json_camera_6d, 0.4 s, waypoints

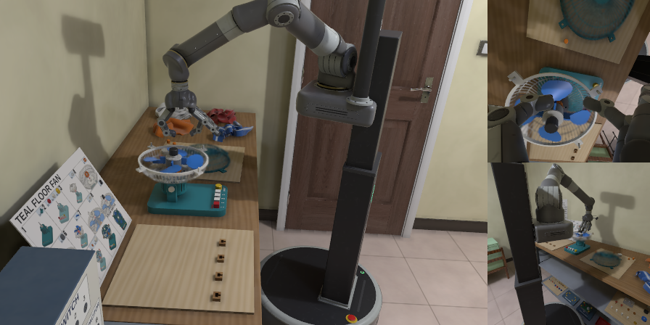R -224 -101 1554, 0 90 43, 99 -7 14, 48, tips 0 -37 158, 30 125 157, 0 35 160, -30 125 157. Base. Camera 805, 6 -91 -42
{"arm": {"position": [-0.224, -0.101, 1.554], "rotation": [-0.155, -0.421, 0.894, 0.988, -0.066, 0.141], "gripper": 0.048, "thumb": [0.000, -0.037, 0.158], "index": [0.030, 0.125, 0.157], "middle": [0.000, 0.035, 0.160], "ring": [-0.030, 0.125, 0.157]}, "base": [0.000, 0.000, 0.000]}

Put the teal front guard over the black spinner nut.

{"arm": {"position": [-0.203, -0.099, 1.691], "rotation": [-0.600, -0.367, 0.711, 0.800, -0.271, 0.536], "gripper": 0.048, "thumb": [0.000, -0.037, 0.158], "index": [0.030, 0.125, 0.157], "middle": [0.000, 0.035, 0.160], "ring": [-0.030, 0.124, 0.158]}, "base": [0.000, 0.000, 0.000]}
